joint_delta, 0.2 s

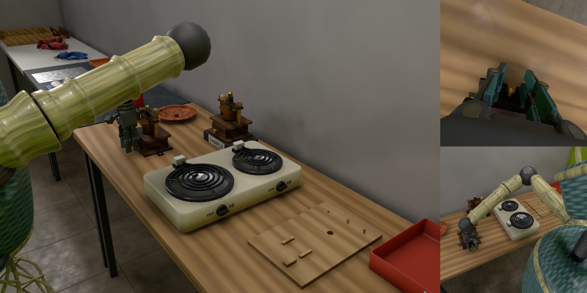R joints 106 3 65 102 102 63 -81, 597 221 35, 1 1 -100, 11 99 1, 36. Torso joints 630. Base. Camera 22 -1004 667, 57 69 -44, 77 -64 -1

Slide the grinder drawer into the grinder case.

R504500503505502501504500 B500500500
